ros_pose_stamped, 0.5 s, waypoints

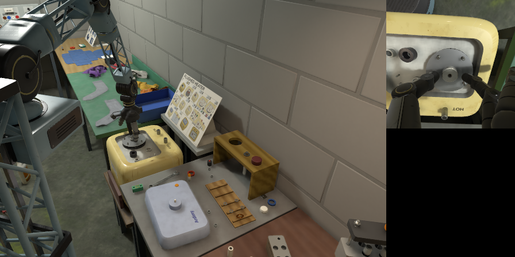R 729 -37 54, 0 0 -100, 74 67 0, 52, tips 0 -39 176, 30 125 157, 0 37 178, -30 125 157. Camera -456 -643 878, 83 19 -52, 23 -97 0
pose: {position: {x: 0.7289, y: -0.0373, z: 0.0537}, orientation: {x: -0.405, y: -0.914, z: 0.001, w: 0.000}}
gripper: {position: 0.0519}
thumb: {thumb_x: 0.0000, thumb_y: -0.0385, thumb_z: 0.1761}
index: {index_x: 0.0303, index_y: 0.1247, index_z: 0.1570}
middle: {middle_x: 0.0000, middle_y: 0.0367, middle_z: 0.1779}
ring: {ring_x: -0.0303, ring_y: 0.1248, ring_z: 0.1570}

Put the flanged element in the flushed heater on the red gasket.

pose: {position: {x: 0.7284, y: -0.0375, z: 0.0457}, orientation: {x: -0.405, y: -0.914, z: 0.001, w: 0.000}}
gripper: {position: 0.0479}
thumb: {thumb_x: 0.0000, thumb_y: -0.0344, thumb_z: 0.1760}
index: {index_x: 0.0303, index_y: 0.1250, index_z: 0.1567}
middle: {middle_x: 0.0000, middle_y: 0.0337, middle_z: 0.1778}
ring: {ring_x: -0.0303, ring_y: 0.1245, ring_z: 0.1565}
